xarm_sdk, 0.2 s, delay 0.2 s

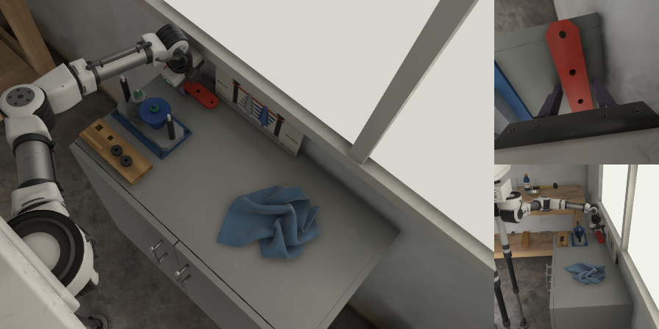R 797 288 22, 22 0 -98, 98 2 22, 55. Base. Camera 292 -294 1081, 37 25 -90, 67 -73 7
arm.set_servo_cartesian([796.9, 287.8, 21.9, 167.5, 0.0, 90.9])
arm.set_gripper_position(424)
base.move(0.0, 0.0, 0.0)

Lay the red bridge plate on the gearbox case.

arm.set_servo_cartesian([796.9, 287.6, 22.0, 167.5, 0.0, 90.9])
arm.set_gripper_position(265)
